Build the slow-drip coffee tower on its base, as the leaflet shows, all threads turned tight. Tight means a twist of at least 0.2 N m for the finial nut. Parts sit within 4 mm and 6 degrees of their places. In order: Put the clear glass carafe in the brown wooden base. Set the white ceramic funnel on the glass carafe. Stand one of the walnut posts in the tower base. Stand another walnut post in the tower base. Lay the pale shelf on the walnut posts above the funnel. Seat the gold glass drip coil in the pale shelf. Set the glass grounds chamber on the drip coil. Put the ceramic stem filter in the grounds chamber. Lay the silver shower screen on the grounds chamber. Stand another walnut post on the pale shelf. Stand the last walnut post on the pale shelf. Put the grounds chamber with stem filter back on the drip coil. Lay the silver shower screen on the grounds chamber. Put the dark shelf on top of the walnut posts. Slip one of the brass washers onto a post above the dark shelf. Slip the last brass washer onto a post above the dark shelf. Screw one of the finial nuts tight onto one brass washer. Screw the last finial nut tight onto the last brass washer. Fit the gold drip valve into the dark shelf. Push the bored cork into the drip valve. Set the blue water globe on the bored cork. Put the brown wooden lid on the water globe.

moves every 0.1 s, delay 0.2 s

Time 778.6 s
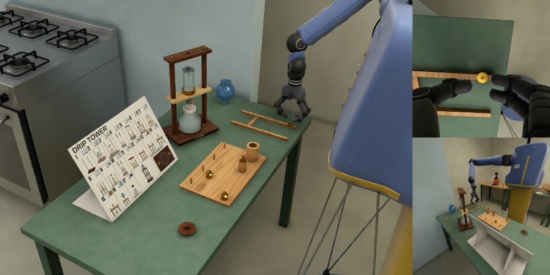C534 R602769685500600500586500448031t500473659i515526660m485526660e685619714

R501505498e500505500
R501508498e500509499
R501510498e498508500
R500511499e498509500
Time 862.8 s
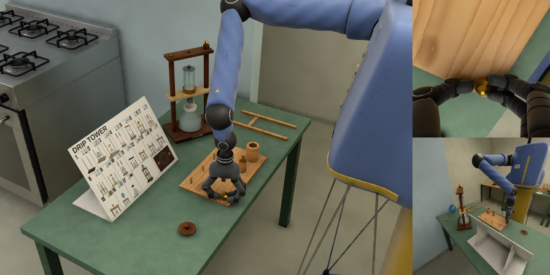C534 R522778559500600500599500488022t500476658i515521660m485520660e534626644

R500500499t500499500i500501500m500495500
Rt500499500i500499500m500501500
Rt500501499i500498499m500500499
Rt500504499i500496499m500499499
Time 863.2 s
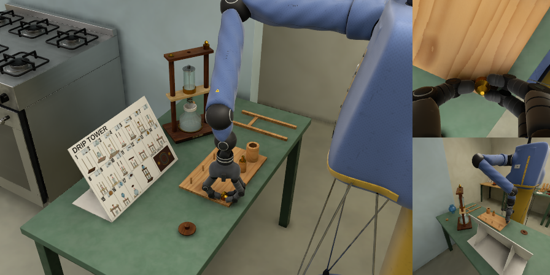C534 R522778559500600500599500488018t500477658i515519660m485516660e534626644

Rt500505498i500496498m500497499
hold
Rt500505498i500495498m500497499
R500495499
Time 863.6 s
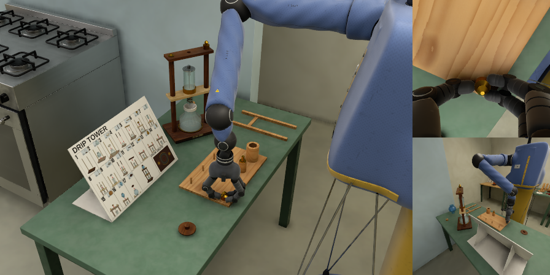C534 R522778559500600500599500488016t500478658i515519660m485515659e534626643

R500486499
R499476502500498500500t500504499i500494498
R494468508500494500500
R487461515500491500500e509463515
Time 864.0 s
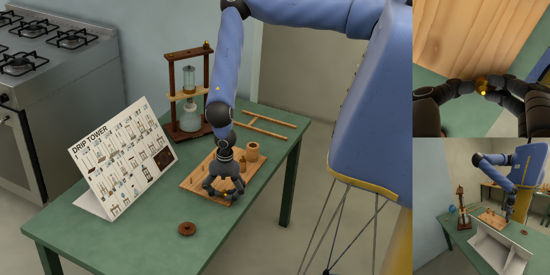C534 R522774560500600500599500488016t500479658i515519660m485515660e534624644

R483458521500488500500e512458517
R482457527500486500500e516458520
R483458530500485499500e519459522
R484458533500484499500e521460521
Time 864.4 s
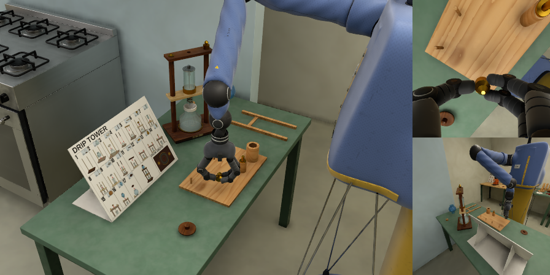C534 R516758567499600500600501503016t500479658i515518661m485515660e537609649

R486461534500483500500e522463519
R487462535500482500500e524462519
R488462536500481500500e525465518
R488464535500481499500
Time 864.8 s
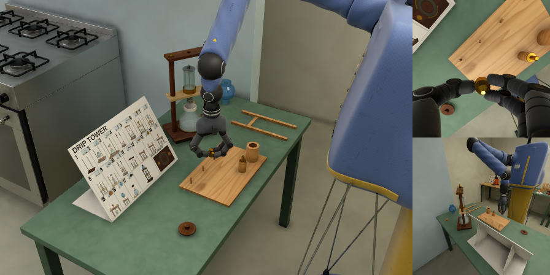C534 R509741582499600499596501527015t500479658i515518661m485515660e546592658

R488465535500482499500
R489466535500482500500
R489466534500482500500
R488467534501481500500e523487517
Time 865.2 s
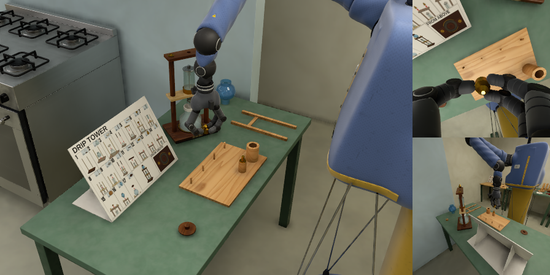C534 R504726597500600499585500553015t500479658i515518661m485515660e557577666

R488468534501481500500e522494518
R487468535500482500500
R487467535500482500500e521494515
R486467535501481500500e519496514
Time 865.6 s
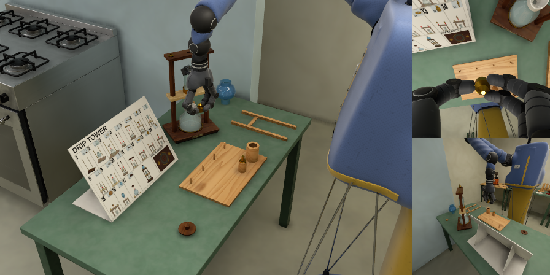C534 R499713613500600499567501574015t500479658i515518661m485515660e568570673

R486468536501481500500e515490507
R484467536501482500500e513483501
R483466537500482500500e512488502
R483467538500482500500e510498506
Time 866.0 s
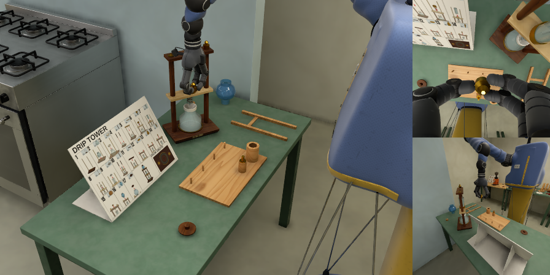C534 R493699629500600499544501590015t500479658i515518661m485515660e576565678

R483468540501482500500e507497504
R482470540501483500500e502491497
R480470540501485500500e499487492
R480473539501486500500e496489490
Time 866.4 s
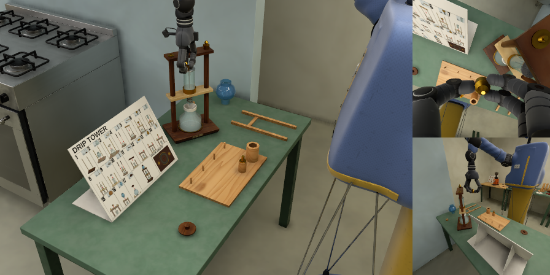C534 R485686646500600499518501598015t500479658i515518661m485515660e582561680

R480480538501487500500e492494490
R482489534501490500500e489500492
R488501523501493500500i500494496e489507496
R494509510501495501500e492509499
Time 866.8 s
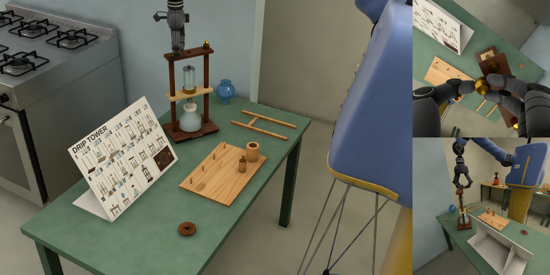C534 R476677663500600499498501600015t500479658i515518661m485515660e581556676

R499507502e495507500
Re497503500
hold
hold
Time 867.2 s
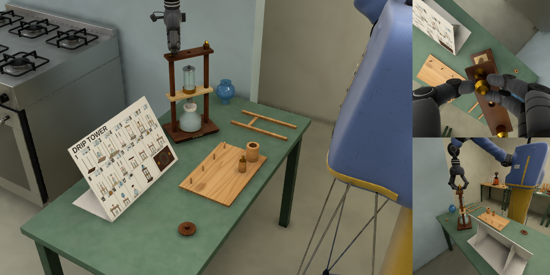C534 R473679668500600499492501600015t500479658i515518660m485515660e579557675

R500499499
hold
R499499498
R497499497501500500500
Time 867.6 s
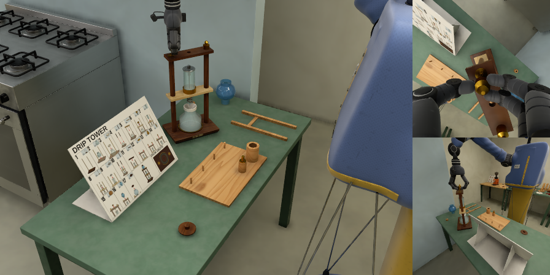C534 R473679668500600500492500600015t500479658i515518660m485515660e579557675

R496499497502500500500
R496499497
R496499497502500501500
R496500498502500501500
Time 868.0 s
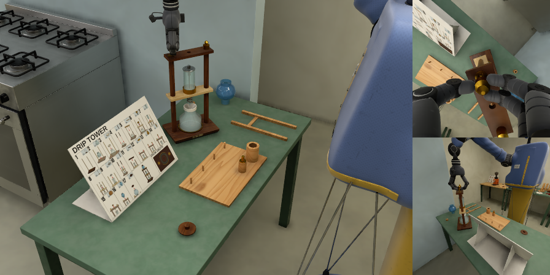C534 R472680668500600501492499600015t500479658i515518660m485515660e577557674

R497501498
R499502498501500500500
R499502498
R500502498
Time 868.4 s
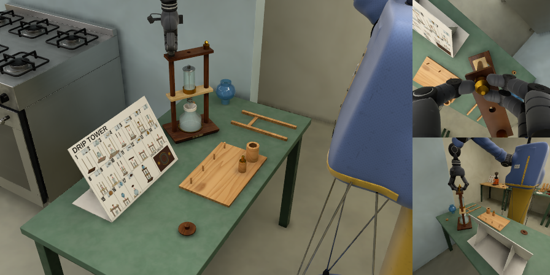C534 R470680668499600503492497600015t500479658i515518660m485515660e576557673

R501503498
R501497499
hold
hold
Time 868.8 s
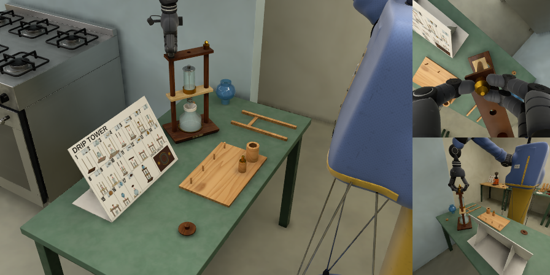C534 R470682667499600503492496600015t500479658i515518659m485515660e575558673

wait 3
Ri500496499
R500499498
R500500498
R500501498
hold
hold
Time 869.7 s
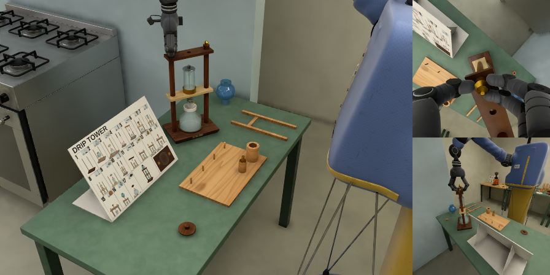C534 R470682667499600504493496600015t500479659i515518660m485515659e575558673

hold
hold
R501500499
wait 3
R501500498500504500500
R501500498500517501500
R501499499500528501500
R501499499500533501500
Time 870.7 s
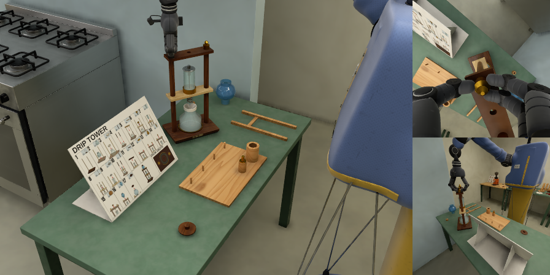C534 R470682667499600504495496600015t500479658i515518660m485515659e575558673

R501500499500534501500
R501500499500534501500
R501499499499534501500
R501499499499534502500
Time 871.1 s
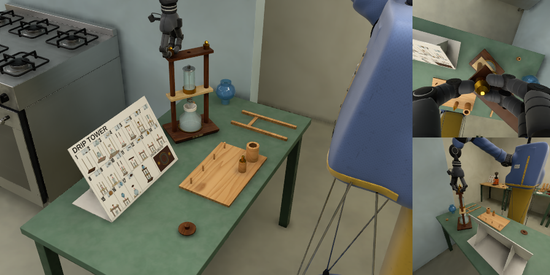C534 R470682667499600504538497592015t500479659i515517660m485515659e576563676

R501500499500534502500
R501500499500533501500
R501499499500533501500
R501499499500534501500
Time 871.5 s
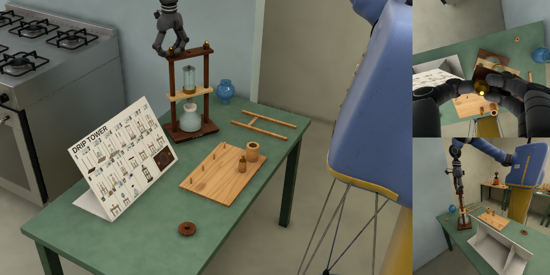C534 R470682667498600504579499562015t500478659i515517660m485515659e576568679

R501500499499534501500
R502500500499533501500
R502499500500533501500
R502499499500534501500
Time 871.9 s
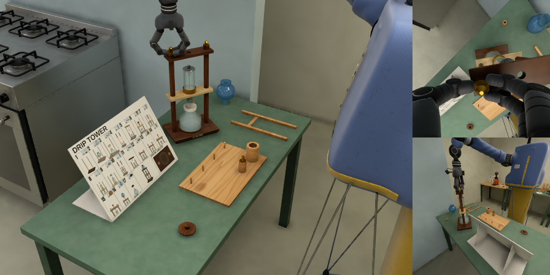C534 R470682667499600504599501517015t500478659i515517660m485515659e576572681

R502499499500534502500
R502500499500533502500
R502500499500533501500
R502500499500534501500
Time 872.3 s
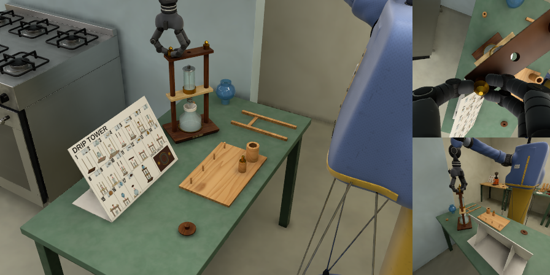C534 R470682668499600504595502467016t500478659i515516659m485515659e576577683

R502499499500534501500
R503499499500533501500
R503500499500533501500
R503500499500534502500
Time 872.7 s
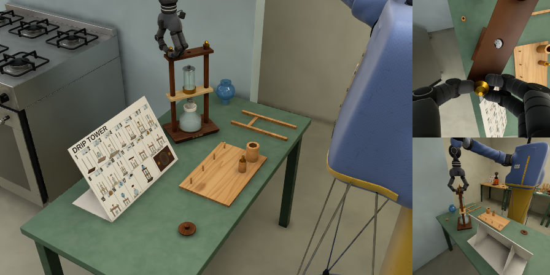C534 R470682668499600504567503426016t500478659i515516659m485515659e576581685

R502499498500534502500t500506497i500499500
R502499498500534501500m500497499
R502499498500533501500
R502500498500533501500t500505497
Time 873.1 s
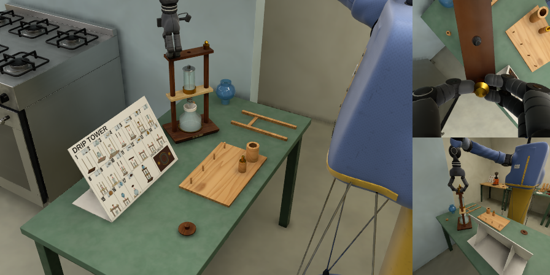C534 R470682668498600504524504403015t500478659i515515659m485515659e577585686

R502499498500534501500
R502499498500534501500
R502500498500533501500
R502500498500533502500
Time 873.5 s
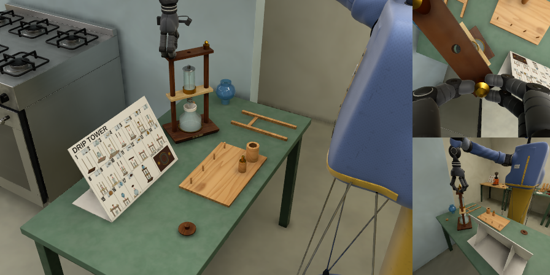C534 R470682668499600504474503403015t500479658i515515659m485516659e576586686

R502499498500533502500
R502499498500534501500
R502500497500534501500
R502499497500533501500
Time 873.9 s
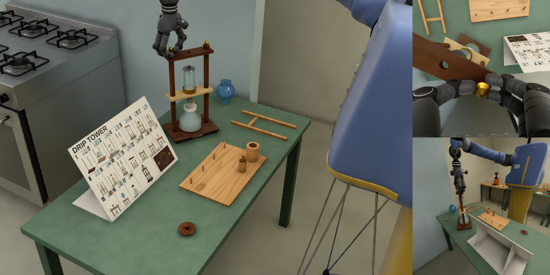C534 R470682668498600504431501427014t500479658i515516659m485517660e577586687

R502499498500533501500
R501499498500534501500
R501499498500534501500m500494498
R501499498500533501500
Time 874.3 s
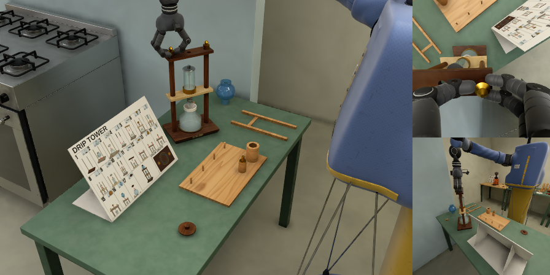C534 R470682668499600504405500469014t500480658i515516660m485517660e576586687

R501499498500533502500
R501500498500534502500
R502500498499534501500
R501499498499534501500
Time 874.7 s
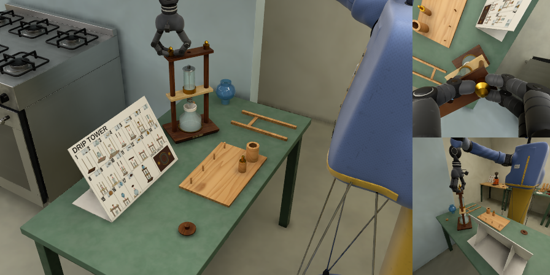C534 R470683668499600504402498518014t500480658i515516660m485517660e576586686

R501499498500534501500
R501499498500527501500
R501499499500514501500
R502499499
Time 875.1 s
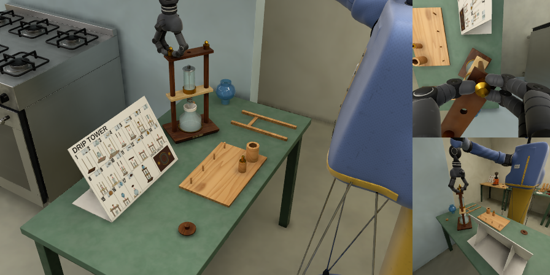C534 R470683667499600504423497564014t500480657i515516660m485517660e576586686

hold
hold
R501499499498500499500t500501500i500499500m500497499
R501499499496496498500t500501500i500499500m500499500e496494495
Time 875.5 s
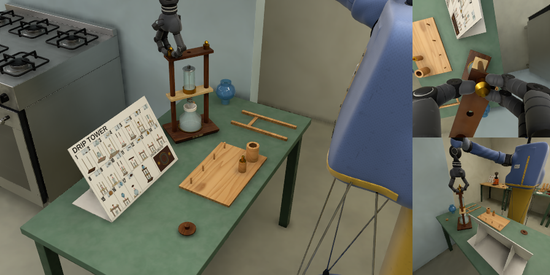C534 R470683667498600504432496573014t500480657i515517660m485516660e576586687

R501499499496479499500t500499500i500501500m500501500e497486494
R501499499498460500500t500498500i500503500m500503500
R501498498499451500500t500496500i500504500m500505500
R501499498500450500500t500495500i500506500m500507500e497490494
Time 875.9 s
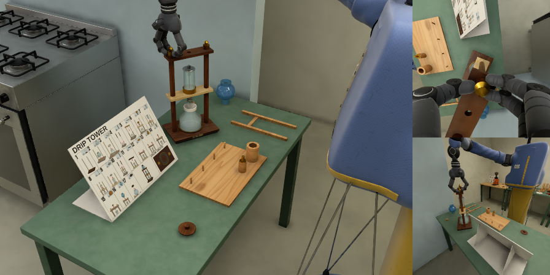C534 R470683668500600500424500565015t500479658i515517660m485516660e576583685

R500498498500450501500i500505499m500507500
R501497498500450501500t500499500m500504500
R501498498500450500500i500501500e497489493
R500498499500450500500
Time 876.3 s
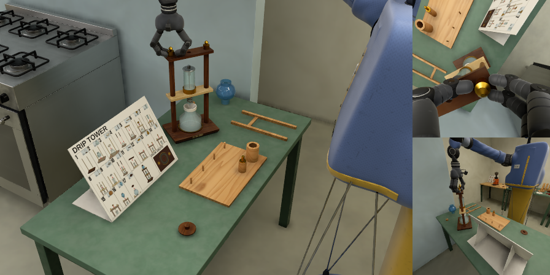C534 R470683668500600500400500497027t500474658i515523660m485523660e576577683

R500498498499451500500
R500498499499451500500e498489493
R500498499500450501500
R501498498500449501500
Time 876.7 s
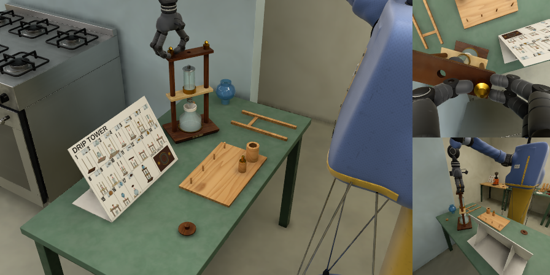C534 R470683667501600500428500430028t500474658i515524660m485525660e576572681

R501498498500449500500t500500501e496487490
R501498499500449500500
R500498498500448501500e496486489
R500499498500448501500
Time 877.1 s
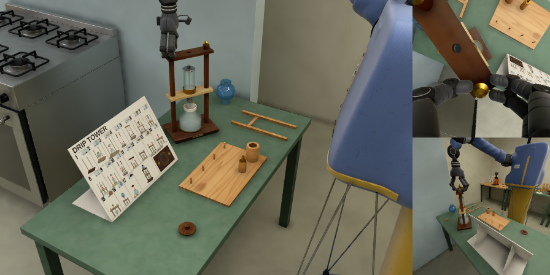C534 R470683668500600500495500400028t500474658i515524660m485525660e576566678

R501498499500448500500
R501498499500448500500e494486487
R500498498499448500500t500500499
R500498498499448501500e494485485
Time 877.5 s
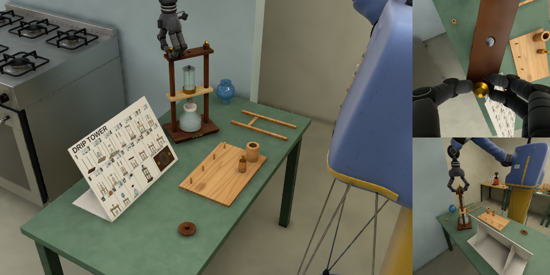C534 R470683668500600500566500425028t500474659i515524660m485525660e575559673

R501498498500447501500
R501497499500448501500
R501498499500450501500
R501499498500452500500e494495491
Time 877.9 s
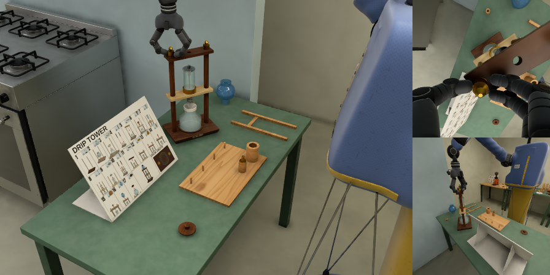C534 R470683667500600500600499494028t500474658i515524660m485525660e573550666

R501498498500453500500e496501497
R500498499499453500500t500501500e497504500
R501499499499453500500e497505501
R500498499500452501500e497504501
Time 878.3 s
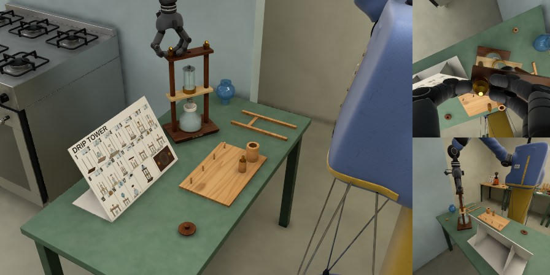C534 R470683667501600500579500562028t500474658i515524660m485525660e572546662

R500498498500452501500e497504501
R501498498500453500500e497505500
R501499498500462500500e496505500
R500499499500480500500
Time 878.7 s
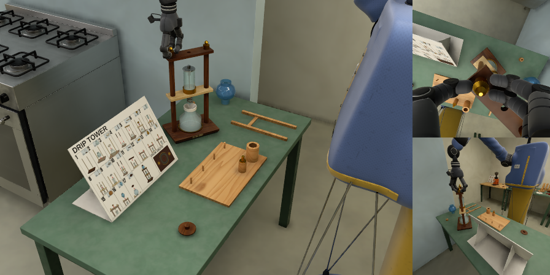C534 R470683668500600500520500598028t500474658i515524660m485525660e573546662

R500498499
R501498498500500500500
R501498498
hold
